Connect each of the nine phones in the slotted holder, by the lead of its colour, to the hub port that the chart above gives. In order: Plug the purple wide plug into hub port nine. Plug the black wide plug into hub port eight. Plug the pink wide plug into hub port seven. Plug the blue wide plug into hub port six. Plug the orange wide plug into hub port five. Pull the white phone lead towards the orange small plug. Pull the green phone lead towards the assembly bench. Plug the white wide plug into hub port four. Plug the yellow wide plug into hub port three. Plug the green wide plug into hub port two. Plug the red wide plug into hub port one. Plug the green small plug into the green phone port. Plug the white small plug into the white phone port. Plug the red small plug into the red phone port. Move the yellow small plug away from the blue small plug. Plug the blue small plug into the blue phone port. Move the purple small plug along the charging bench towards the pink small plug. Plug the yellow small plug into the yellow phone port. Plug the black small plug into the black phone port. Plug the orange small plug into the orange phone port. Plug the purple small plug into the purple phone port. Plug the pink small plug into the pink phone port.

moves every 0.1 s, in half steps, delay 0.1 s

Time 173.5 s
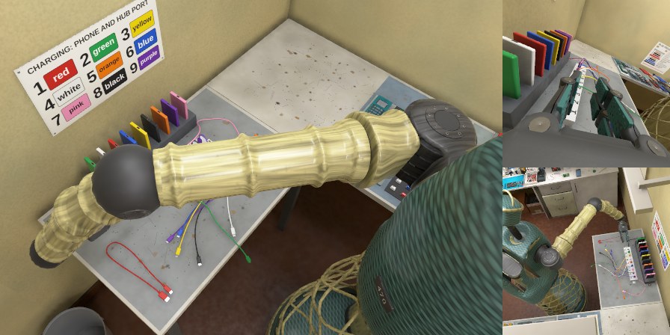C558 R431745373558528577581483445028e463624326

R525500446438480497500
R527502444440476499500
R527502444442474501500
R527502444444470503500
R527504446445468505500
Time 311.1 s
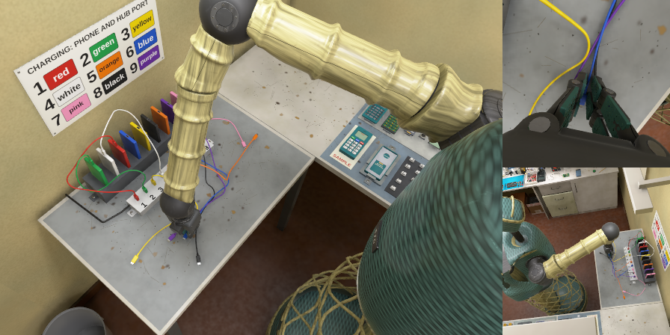C558 R474777367507599512588500453011e498609400

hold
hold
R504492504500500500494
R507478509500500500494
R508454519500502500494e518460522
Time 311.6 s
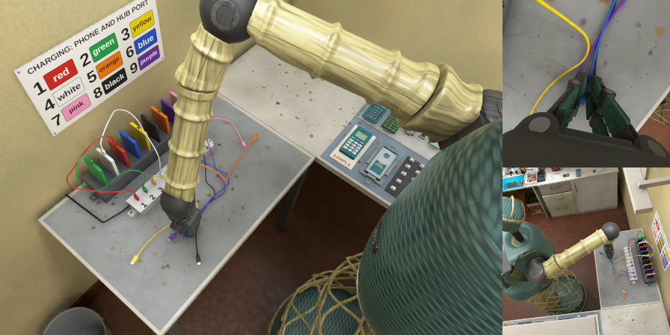C558 R475775368507599512588500453011e499607401

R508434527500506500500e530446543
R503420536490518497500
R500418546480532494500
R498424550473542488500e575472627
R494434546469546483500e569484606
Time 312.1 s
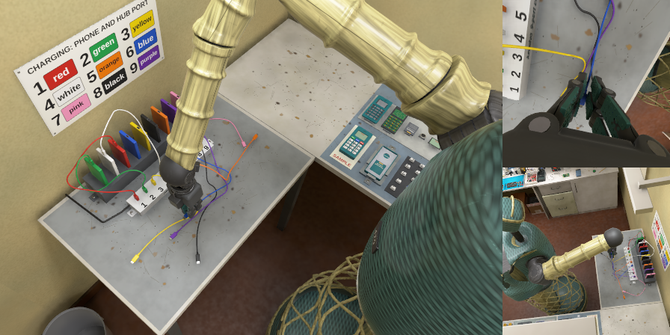C558 R476755378512599498576490436011e514595424

R489444539468548479500e564502598
R487452535466550475500e567528606
R485456535466548473500
R485460537467546469500
R481462536467546465500
